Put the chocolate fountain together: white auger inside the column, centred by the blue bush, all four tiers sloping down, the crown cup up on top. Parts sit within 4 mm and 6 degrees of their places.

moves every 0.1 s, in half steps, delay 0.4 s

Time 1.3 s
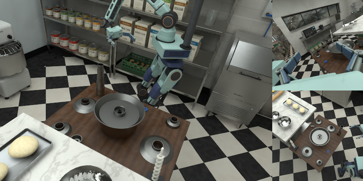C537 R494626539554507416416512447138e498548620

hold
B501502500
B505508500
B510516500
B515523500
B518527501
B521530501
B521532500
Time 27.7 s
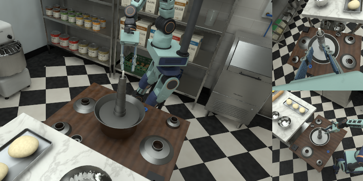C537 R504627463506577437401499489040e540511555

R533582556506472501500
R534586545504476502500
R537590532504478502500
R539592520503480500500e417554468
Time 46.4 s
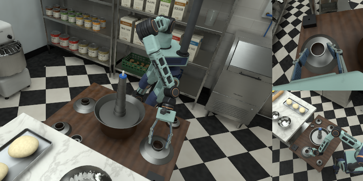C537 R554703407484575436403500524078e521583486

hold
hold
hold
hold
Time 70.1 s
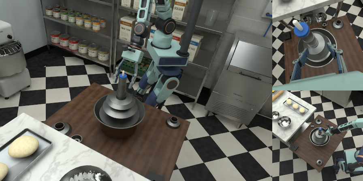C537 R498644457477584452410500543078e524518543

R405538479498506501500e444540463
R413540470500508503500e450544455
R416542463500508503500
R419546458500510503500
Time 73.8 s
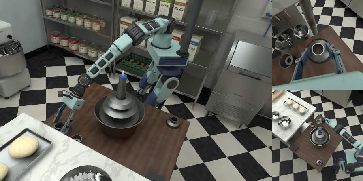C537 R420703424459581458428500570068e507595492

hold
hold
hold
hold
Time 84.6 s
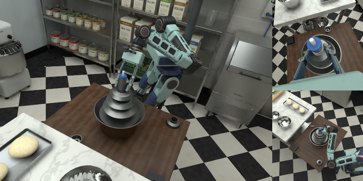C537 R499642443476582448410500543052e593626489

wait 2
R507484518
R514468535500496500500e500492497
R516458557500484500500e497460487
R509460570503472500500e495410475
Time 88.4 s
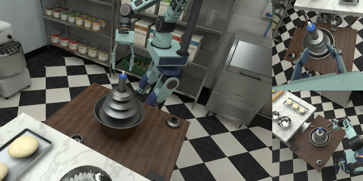C537 R496628466503584445400500495074e569525515

R516506497500492500500
R536516496500484500500
R551526497500476500500
R561532499502468499500
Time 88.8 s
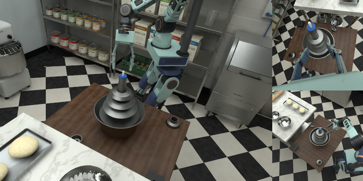C537 R496628466503584446400500495074e567524518

R561534499502466499500
R558536499500464500500e496512480
R557538500500464500500e497518474
R556538498500466497500e496520473
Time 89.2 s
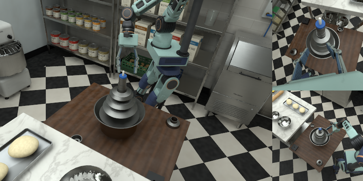C537 R504632465510584446402500481074e567523518

R557540497500466497500e497522471
R559542496500464500500
R560548495500464500500
R564552496502466499500
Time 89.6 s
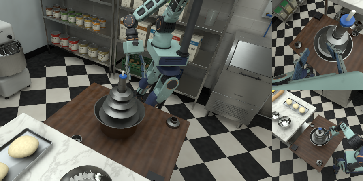C537 R517641465524584451411500455074e567526515

R570556494500468500500e518534465
R577560493500470500500e526538466
R580564494500474500500e527538470
R577564493500482500500e531536475
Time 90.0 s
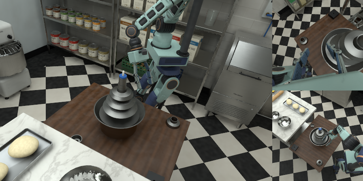C537 R531650464537584459426500433074e566531508

R575562493500490500500e533534478
R577564493500494500500e538536480
R575564493e540538483
R576564492e543540486
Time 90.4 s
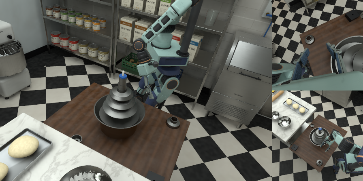C537 R547664462544584468442500419074e571539501

R575564493e541542487
R569560493e540540488
R550548495500502500500e531534490
R532534495
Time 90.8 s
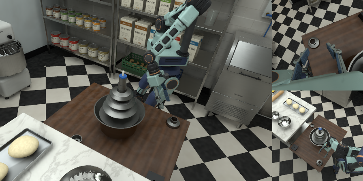C537 R562676460546584470445501417074e579547496

R515518496
R507508499
hold
hold
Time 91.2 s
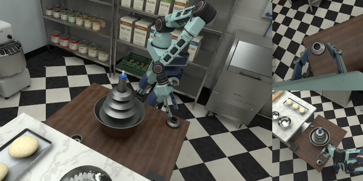C537 R577690459545584470444501417074e588556494

R500500500
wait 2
R506514498500502500500
R510528497498502501489
R513536497
R512536495e512534490
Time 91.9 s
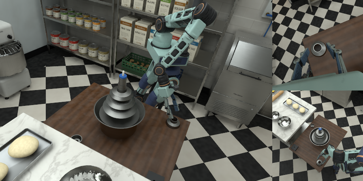C537 R579692458545584470444501417074e589558493

R507532496e510534490
R506528498e505528491
R503516497
hold
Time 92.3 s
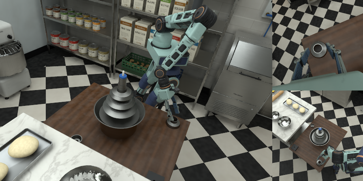C537 R581697458545584469443500418067e590562491

hold
R500498503500500500468
hold
R500500500
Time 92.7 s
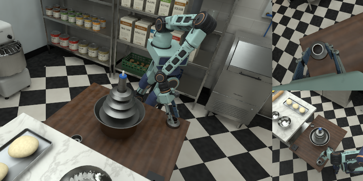C537 R583703457545584469443500418063e592568489

hold
hold
hold
hold
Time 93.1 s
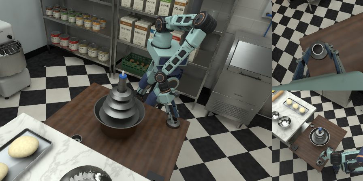C537 R583703457545584469443500418061e592567489

hold
Re485492497
Re454478491
R500502500e433470488
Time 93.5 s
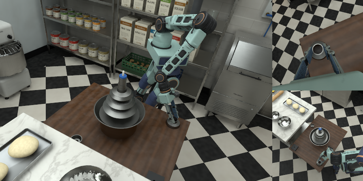C537 R583703457545584469443500418044e592567489

Re426472488
Re424478490
R501502502e424482492
Re424486495
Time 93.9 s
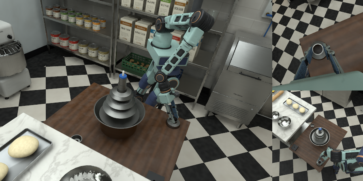C537 R583703457544584469443500418044e587565489

Re425490497
Re426494498
R498492501e437488505
R494470499502502499500
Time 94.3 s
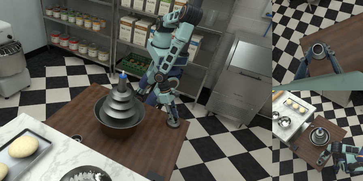C537 R583703457544584469443499418044e571559487

R485442494500506497500
R469420494499510498500
R457408491500514500500
R453408490500516500500
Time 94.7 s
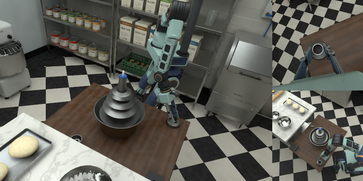C537 R582702457544584469443499418044e556557487

R451406488500516500500
R450408489500518500500e487430575
R449408488500520500500e498438577
R449408488500520500500
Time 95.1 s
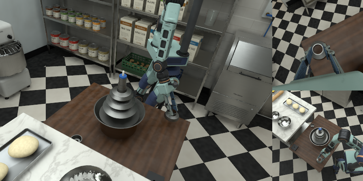C537 R575684456541584465436499423044e550542497

R450410489500522500500
R448410491500524500500
R447408489499524498500e505462579
R449410488499524498500e502468576
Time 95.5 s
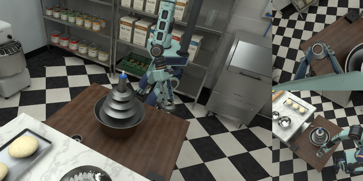C537 R564663454536584459426499433044e547526514

R446410488500524500500
R447412489500524500500
R444412489500526500500
R443414490502526499500
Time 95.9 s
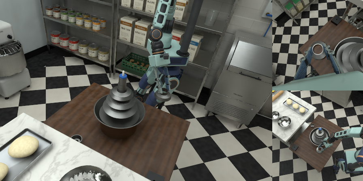C537 R552643452529584453415499447044e549516532

R439412488500526500500
R436414488500526500500
R433420488500526500500
R426428486500524500500
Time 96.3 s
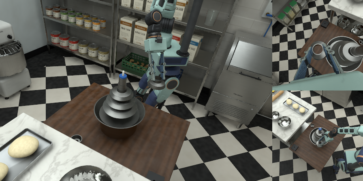C537 R540624450519584449407499463044e552511547

R418440485500522500500
R406460484500522500500
R406488484498522501500
R408520485498520501500
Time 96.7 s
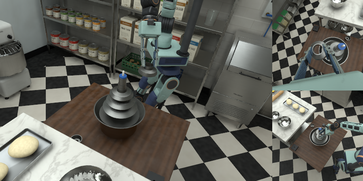C537 R525605448510584447402500482044e553509555

R427544490498516501500
R462560495
R489562499500504503500
R501550502
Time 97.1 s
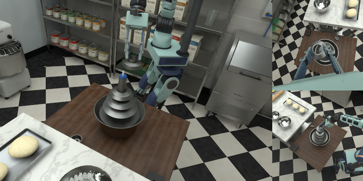C537 R505599444501584446400500498044e550510551

R501534502
R501520502
R503508500
R502502499
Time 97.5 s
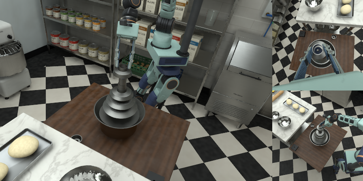C537 R497610443498584446400500504044e546512543

R500500500
hold
hold
hold
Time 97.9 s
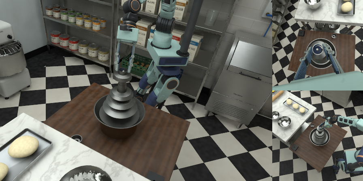C537 R498615443497584446400499504044e545513541

R502502499502500499500
R504506499
R504508499502500499500
R503510500
R500510500
R500510500
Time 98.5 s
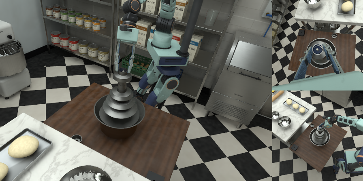C537 R498616443497585447400500504044e545513541

R500510500
R501510502
R501510502
R500510500
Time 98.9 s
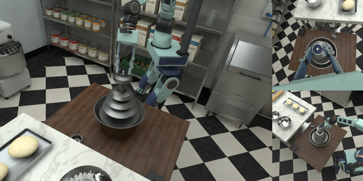C537 R498618443498585447400500504044e545513540

R500510500
R498510501
R498510501
R500510500
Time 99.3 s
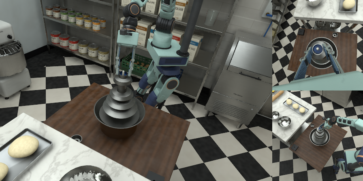C537 R499620443498585447400500504044e544514539

R500510500
R500510500
R500510500
R501510502
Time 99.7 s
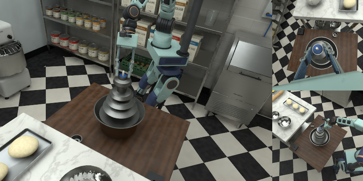C537 R498623443498585447400500504044e543514538

R501510502
R500510500
R500510500
R500510500
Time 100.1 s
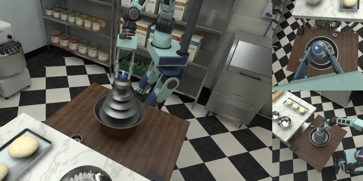C537 R498625443498585447400500504044e542515537

R501510502
R500510500
R500510500
R500508500
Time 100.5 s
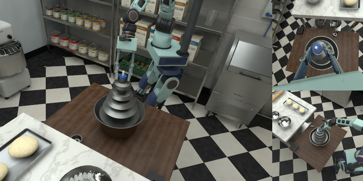C537 R498627443498585447400500504044e542515536

R500506500
hold
hold
R500500500
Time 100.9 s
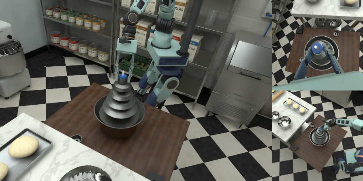C537 R498630443498585447400500504044e541516535

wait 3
R500502500500500500525
hold
hold
R500502500
hold
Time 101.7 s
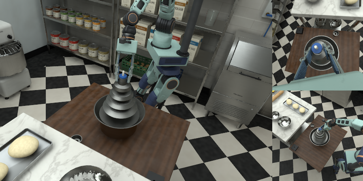C537 R498630443498585447400500504044e540516535

hold
hold
hold
R500484516
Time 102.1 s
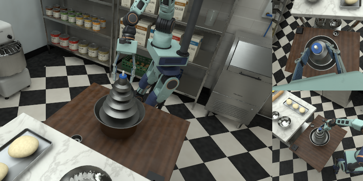C537 R498630443498585447400500504069e540516535

R497466534
R476458553
R449466560500498500519
R426486548499496498500
R413510527
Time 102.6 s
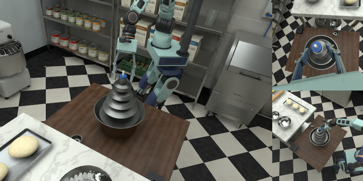C537 R498628445498585447400500504069e541515536

R411532498499498498500
R417546475497498500500
R427556462498496501500
R432562455498496501500
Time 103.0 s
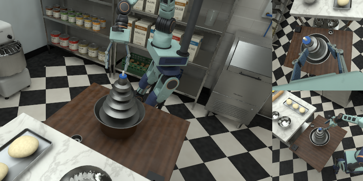C537 R489622456498584446400500503081e540513543

R440568449496498501500
R447568445496498501500
R453570443497496503500
R461572439496496501500
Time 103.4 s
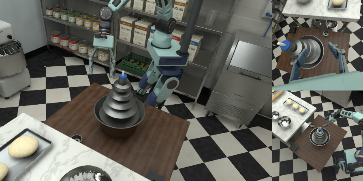C537 R468633451501584445400501500088e526521533

R465576438496498501500
R467576441494498502500
R475578441494496502500e466584458
R477582441
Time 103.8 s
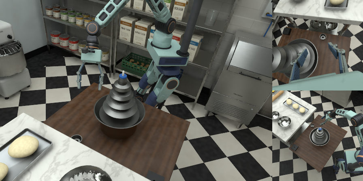C537 R457648439503583444400501496088e512536521

R483582439496498501500
R486582439496498501500
R489584442496498501500
R493582444497498503500
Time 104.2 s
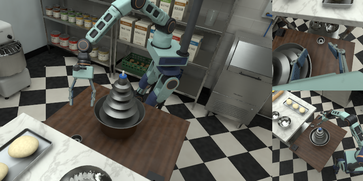C537 R449666426505581442400501493088e502554512

R497566458497498503500
R500544472
R500520484496500501500
R501510492
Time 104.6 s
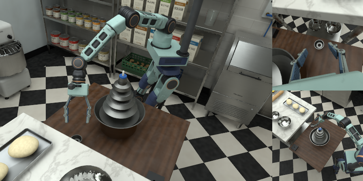C537 R446681415506580440400501491088e497576504

R499504496
hold
hold
hold
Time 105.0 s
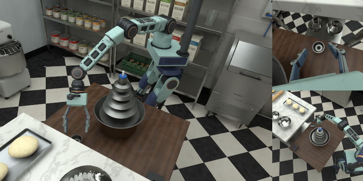C537 R446692409507579439401501490088e496590502

hold
R502512493
R503526485501500502490
R503536482
R503534485
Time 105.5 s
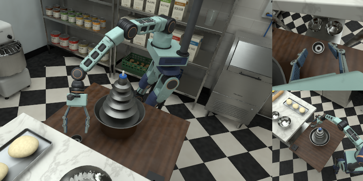C537 R445693408506579439400500490088e496591502

R502532490
R499528493
R499516496
hold
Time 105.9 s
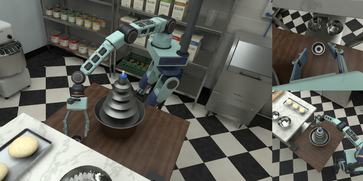C537 R446697406506579439401500490078e497598500

hold
R500500500500500500468
hold
hold
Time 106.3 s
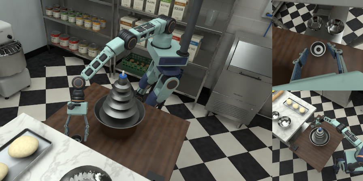C537 R446703404506579439400500490078e497605500

hold
hold
hold
hold
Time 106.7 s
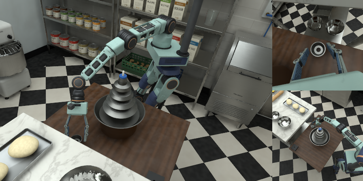C537 R446703404506579439400500490075e497605500

hold
R501476502
R501448502
R505418506500502500500
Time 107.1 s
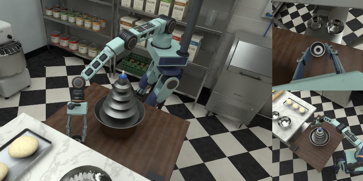C537 R446703404506579439400500490058e497605500

R517404514
R524396517
R526396520502500499500
R528396521502502499500
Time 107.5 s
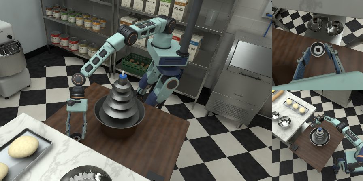C537 R446696405505579439400500491057e497599500

R528398521e538402515
R528398521502502499500
R528400521502502499500
R529400523500502500500
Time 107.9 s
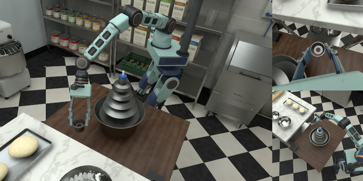C537 R451676408505579439400499492057e500573502

R530398524500504500500
R533402525
R533404525502502499500
R534404526502504499500
